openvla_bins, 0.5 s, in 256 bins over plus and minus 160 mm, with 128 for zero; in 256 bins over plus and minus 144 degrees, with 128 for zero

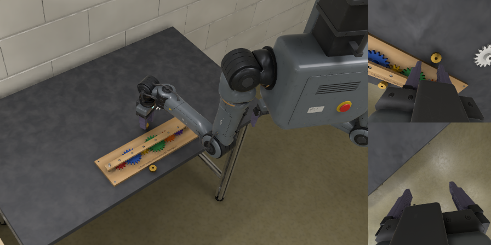R 341 -5 1910, -11 64 76, 97 -11 23, 94. L -158 -2 1886, -11 65 75, 50 -62 61, 40. Base. Camera 2342, 11 -65 -76

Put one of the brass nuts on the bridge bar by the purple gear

128 128 128 128 128 128 255 124 129 149 126 138 140 109 128 128 128
